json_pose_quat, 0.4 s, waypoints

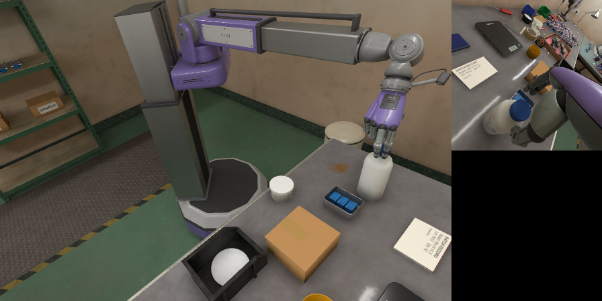R 612 -577 191, 6 2 -100, -54 -84 -5, 66, tips 13 7 122, 24 87 123, 7 90 123, -8 30 75, -18 31 65. Camera 303 -1141 650, -16 77 -62, 99 9 -14
{"arm": {"position": [0.612, -0.577, 0.191], "rotation": [0.020, -0.958, 0.285, -0.023], "gripper": 0.066, "thumb": [0.013, 0.007, 0.122], "index": [0.024, 0.087, 0.123], "middle": [0.007, 0.090, 0.123], "ring": [-0.008, 0.030, 0.075], "little": [-0.018, 0.031, 0.065]}}

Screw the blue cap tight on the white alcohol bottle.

{"arm": {"position": [0.596, -0.562, 0.241], "gripper": 0.075, "thumb": [0.015, 0.002, 0.122], "index": [0.024, 0.092, 0.122], "middle": [0.006, 0.093, 0.123], "ring": [-0.008, 0.031, 0.077], "little": [-0.018, 0.033, 0.071]}}
